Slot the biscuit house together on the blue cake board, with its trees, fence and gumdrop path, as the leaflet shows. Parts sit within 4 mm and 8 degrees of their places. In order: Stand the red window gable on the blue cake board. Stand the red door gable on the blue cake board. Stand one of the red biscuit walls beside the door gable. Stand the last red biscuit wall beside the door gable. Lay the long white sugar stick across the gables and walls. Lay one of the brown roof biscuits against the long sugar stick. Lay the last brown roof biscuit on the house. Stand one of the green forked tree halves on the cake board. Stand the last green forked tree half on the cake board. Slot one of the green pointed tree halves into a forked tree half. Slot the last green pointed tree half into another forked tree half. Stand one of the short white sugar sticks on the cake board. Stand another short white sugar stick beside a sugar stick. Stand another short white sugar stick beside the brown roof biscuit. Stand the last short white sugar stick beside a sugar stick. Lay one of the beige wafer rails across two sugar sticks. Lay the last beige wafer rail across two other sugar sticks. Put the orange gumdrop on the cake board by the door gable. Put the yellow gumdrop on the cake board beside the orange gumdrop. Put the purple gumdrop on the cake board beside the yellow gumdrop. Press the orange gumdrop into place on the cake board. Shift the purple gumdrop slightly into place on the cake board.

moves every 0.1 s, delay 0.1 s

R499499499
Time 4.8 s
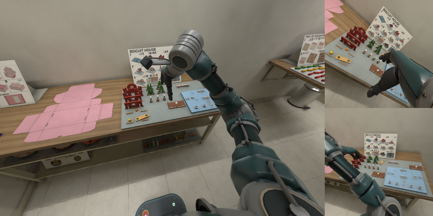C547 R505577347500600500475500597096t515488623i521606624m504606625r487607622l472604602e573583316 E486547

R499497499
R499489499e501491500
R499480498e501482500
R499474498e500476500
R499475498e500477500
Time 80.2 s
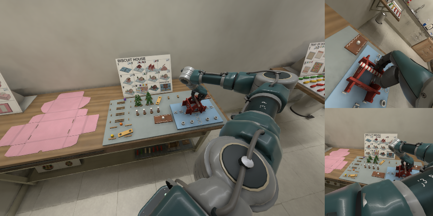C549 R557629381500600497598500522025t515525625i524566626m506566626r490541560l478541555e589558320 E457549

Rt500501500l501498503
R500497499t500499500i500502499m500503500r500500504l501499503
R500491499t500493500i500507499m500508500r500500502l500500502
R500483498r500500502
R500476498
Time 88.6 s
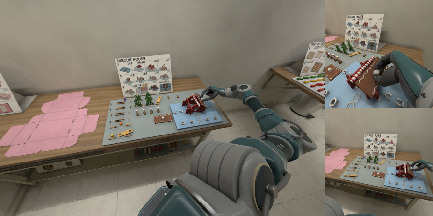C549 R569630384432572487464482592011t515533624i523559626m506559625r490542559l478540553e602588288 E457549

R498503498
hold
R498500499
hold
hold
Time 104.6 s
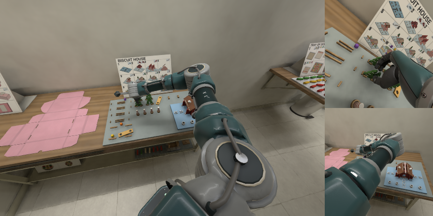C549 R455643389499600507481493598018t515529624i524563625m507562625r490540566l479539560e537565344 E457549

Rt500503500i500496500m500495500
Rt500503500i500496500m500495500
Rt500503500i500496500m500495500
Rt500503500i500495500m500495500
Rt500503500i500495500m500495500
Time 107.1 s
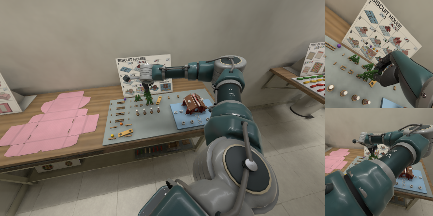C549 R480615388501600508481492598003t516535624i523553625m506552626r490541559l479541553e565555337 E457549

R558493495t499506499
R559494495501500498500
R560494495501500498500
R560494495500500497500
R559494495500500498500
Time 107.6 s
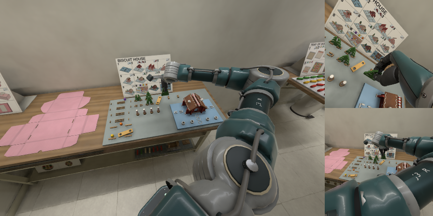C549 R510612386504600509481492598003t515535624i523553625m506552626r490541559l479541553e588557321 E457549

R559495495500500498500
R559495495500500498500e532507458
R559494495500500497500e529509458
R559494495
R560494495501501498500
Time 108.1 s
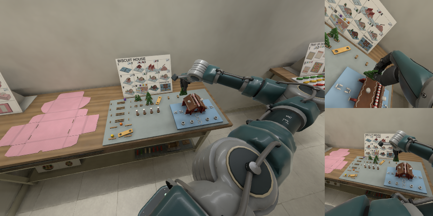C549 R536610385507599509480492598003t515535624i523553625m506552626r490541559l479541553e601560305 E457549

R560495495501501498500
R559496495501500497500
R558499495e512504466
R557508495500500498500e509506470
R553519496500500498500
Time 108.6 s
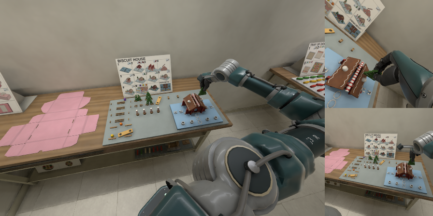C549 R569609384511599510480492598003t515535624i523553625m506552626r490541559l479541553e611562283 E457549

R542533497
R530542497501500498500
R518544498i500499500m499496498e500507497
R509539499e498509504
R502531499e498508505
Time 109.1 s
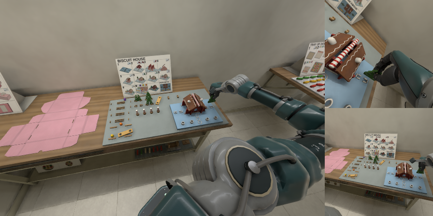C549 R583626383513599511480492598003t515535624i523554625m506552626r490541559l479541553e612564278 E457549

R500522499
R499512499
hold
hold
hold
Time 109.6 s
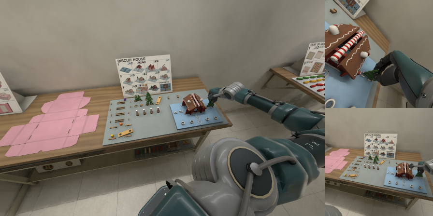C549 R584634383513599511480492598003t515535624i523554626m506552626r490541559l479541553e611566279 E457549

hold
hold
R498499500
hold
R498499500
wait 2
R498500500499498500500
R498502500499494499500
R498503501499492499500
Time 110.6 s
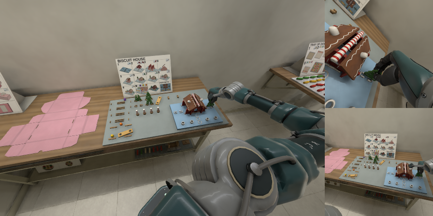C549 R583634383512599510478493597003t515535624i523554626m506552626r490541559l479541553e611565280 E457549

R498504500
R498504500
R499505499
R498504499
R495503498
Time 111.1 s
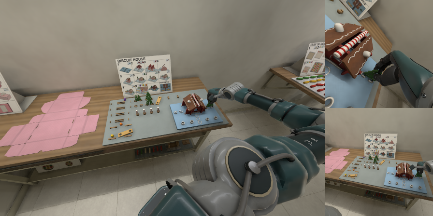C549 R583637383512599511472493596003t515535624i523554626m506552626r490541559l479541553e611564281 E457549

R495503498499500501500
R499503499499500504500
R504503500499500508500
R506503500498500509500
R506503500498500509500
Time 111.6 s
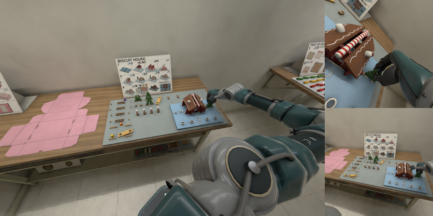C549 R583639383507599509473493596003t515535624i523554626m506552626r490541559l479541553e611564281 E457549

R503502501499500507500
R501501500
hold
hold
R499500499
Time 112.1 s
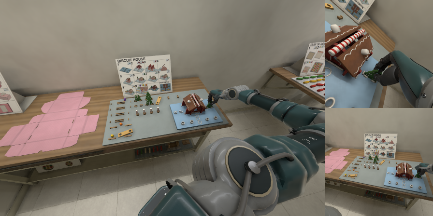C549 R584640384497600507473492596003t515535624i523554626m506552626r490541559l479541553e610564282 E457549

Rt499504498m500497498
R499499499t500501500i500499500m500499500
R499498499t500499500i500501500m500501500
Rt500499500i500502500m500502500
Rt500498500i500503500m500502500
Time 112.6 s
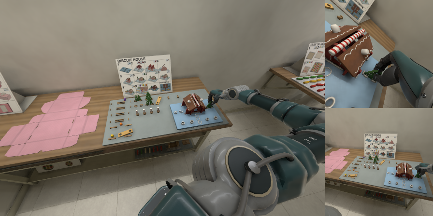C549 R584639383498600507473492596005t515534624i523554626m506553626r490541559l479541553e611564281 E457549

Rt500498500i500503500m500503500
Rt500495500i500507500m500507500r500500501l500500501
Rt500495500i500508500m500510500r500500503
Rt500497500r500500504l500499502
Rr500500504
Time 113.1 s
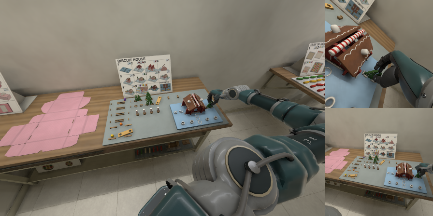C549 R584639383498600507473492596018t515529624i523562626m506562626r490541560l478541554e611564281 E457549

R498496499t500498500i500504500m500504500l501498503
R498489499t500495500i500506500m500506500r500500502l501499503
R498481499r500500502e501501496
R499475499l500500502
R496471500500500501500r500499501
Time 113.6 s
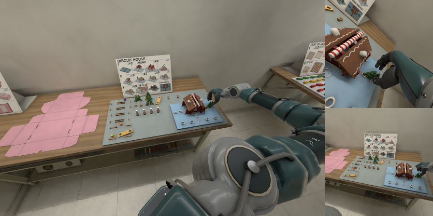C549 R584635383498600507474492596029t515525624i523569626m506569626r490541564l479539558e611564280 E457549

R491467501r500499501
R477468503
R462474506e497493514
R449485508500501500500e494496523
R444494509e492500527
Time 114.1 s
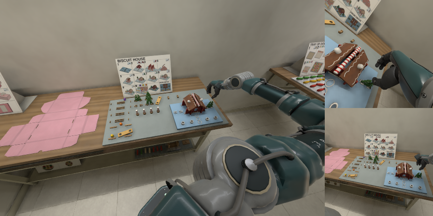C549 R574620385497600507474492596031t515524624i523570626m506570626r490540566l478539559e610560283 E457549

R442500509500501500500
R442503509500501500500
R442504509
R443504508500501500500
R443505508
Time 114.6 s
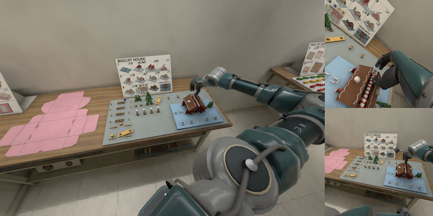C549 R546621389497600507476492597031t515524624i523570626m506570626r490540566l478539559e604559300 E457549

R443505508500501500500
R443504508
R443504508500501500500
R444504508
R444504508501501500500
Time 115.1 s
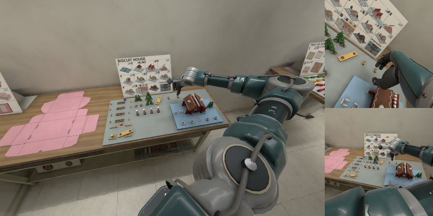C549 R518624393498600507477493597031t515524624i523570626m506570626r490540566l478539559e589558320 E457549

R444504508501501500500
R444504507e456497534
R444504507500501500500e453497532
R444503507e452497528
R444504507500501500500e449499524
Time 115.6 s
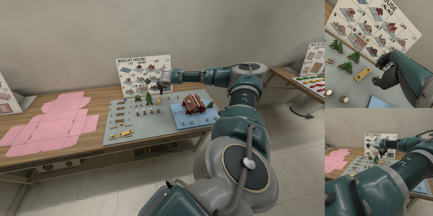C549 R490626398498600507479493597031t515524624i523570626m506570626r490540566l478539559e567556336 E457549

R444503507501501500500e448500521
R445504507501501500500e447501517
R446505507
R451507506500501500500
R458510505
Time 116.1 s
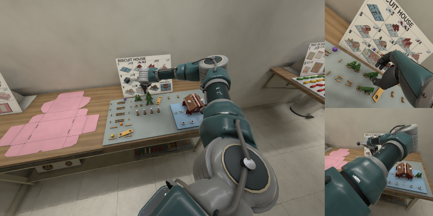C549 R466629401498600507480493598031t515524624i523570626m506570626r490540566l478539559e546556343 E457549

R469513503501501501500
R482515501
R492513500
hold
hold
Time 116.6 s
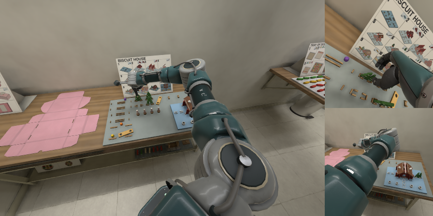C549 R452636403498600507481493598031t515524624i523570626m506570626r490540566l478539559e531561344 E457549

hold
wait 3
R501499498
hold
R501499498
hold
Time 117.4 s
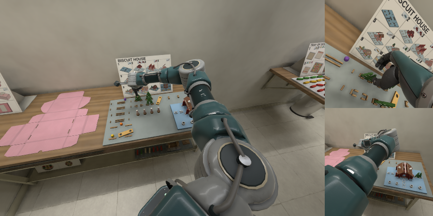C549 R452636403498600507481492598031t515524624i523570626m506570626r490540566l478539559e531561344 E457549

hold
R500505498t500505500i500494500m500494500
R500511497
R500516497t500505500i500494500m500494500
R500515498t500504500i500494500m500494500
R500511499500500500500t500504500i500494500m500494500
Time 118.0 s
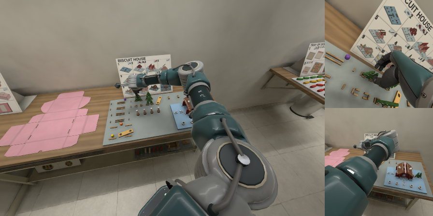C549 R452640403498600507481493598020t515529624i524564626m506564626r490540566l478539559e530564344 E457549

R500507499t500504500i500494499m500494499
Rt500504500i500494499m500494499
R500500498t500504500i500494500m500494500
Rt500505500
Rt500505500i500495500m500495500
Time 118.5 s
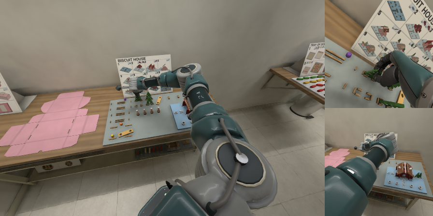C549 R452643403498600507481493598005t515534624i524555626m506555626r490540566l478539559e530565344 E457549

Rt500502499i500499499m500499499
Rt501506498i499497499m500497498r500500499l501501499
Rr500500497l501500497
Rt501508498i499496499m500496498
Rr500500497l500500497
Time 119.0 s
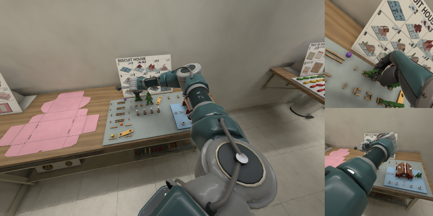C549 R452643403498600507481493598003t515536624i524553626m506554625r490540565l479539558e530565344 E457549

R500496499r500500497l500500498e498495500
R500489499t500507498l500501498
R500479498r500501497
R501471498
R503462497l500501499
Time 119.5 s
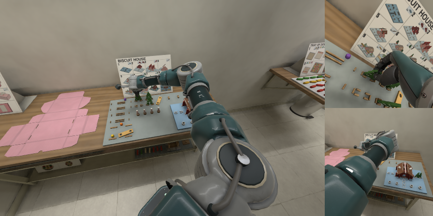C549 R452640403498600507481493598002t515536624i524553626m506553625r490540560l479540554e530562344 E457549

R506455495
R515453492500500499500r500501499l500501499
R526457487500500498500e532480496
R537469482500500497500e538484494
R545483478500500497500e544493491
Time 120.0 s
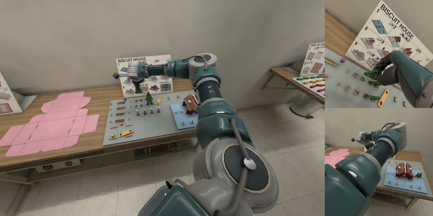C549 R458619400499600508481492598002t515536624i524553626m506553625r490542559l478541553e541554343 E457549

R549497476500500497500e546499488
R550507476500500497500
R550511476500500496500
R550513476500500496500
R550513476501500497500
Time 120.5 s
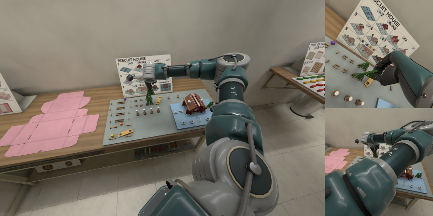C549 R484617389505600509481492598002t515536624i524553626m506553625r490542558l478541553e568554335 E457549

R550512476501500497500
R550512476500500497500
R549512477500500496500
R548513477500500496500
R546513478500500497500
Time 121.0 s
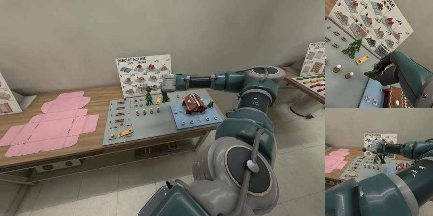C549 R509624378510599510480492598002t515536624i524553626m506553625r490542558l478541553e588558321 E457549

R541515480500500498500
R533516484500500498500
R522517489500500498500e513503482
R513517493
R505512497
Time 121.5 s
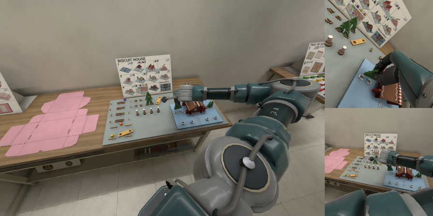C549 R526632371513599510480493598002t515536624i524553626m506553625r490542558l478541553e598559310 E457549

hold
R500501499
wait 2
R499500499
R499502500499501501500
R499503501
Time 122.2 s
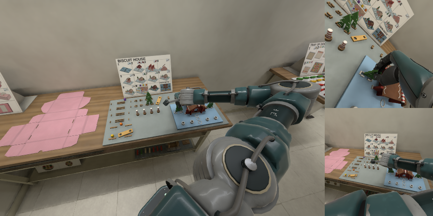C549 R527635371513599510480493598002t515536624i524553626m506553625r490542558l478541553e597559310 E457549

R499504500499501501500
R499504499
R499504498
R499504499
R497503498
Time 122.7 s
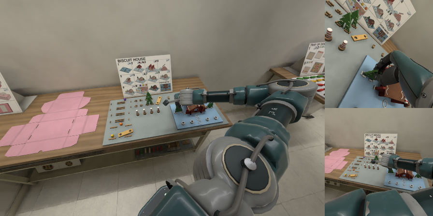C549 R526637371512599508481494598002t515536624i524553626m506553625r490542558l478541553e597559311 E457549

R497503498500500501500
R500503499499500505500
R504503500499500508500
R507503500499500509500t502507498m500497499
R507503499499500509500
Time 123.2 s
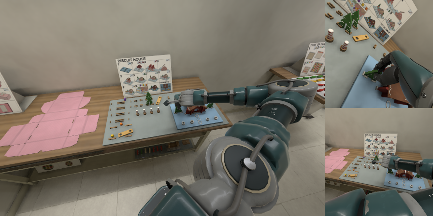C549 R526639371506600507482494598002t515536624i524553626m506553625r490542558l478541553e598559310 E457549

R505502499499500508500
hold
hold
hold
Rt501503499i500498499m500498499
R500499499t501500500i500499500m500499500
